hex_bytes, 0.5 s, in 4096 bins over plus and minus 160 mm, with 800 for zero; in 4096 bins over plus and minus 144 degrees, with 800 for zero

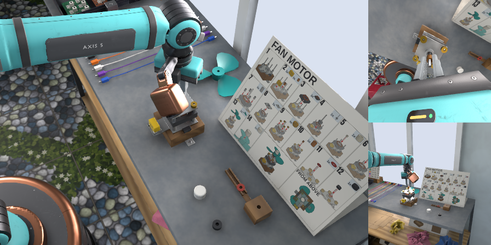R -14 763 651, 0 100 0, 93 0 -37, 15. Camera 926, 0 81 58, 100 0 0

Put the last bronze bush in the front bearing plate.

8007FF894800800800FFF
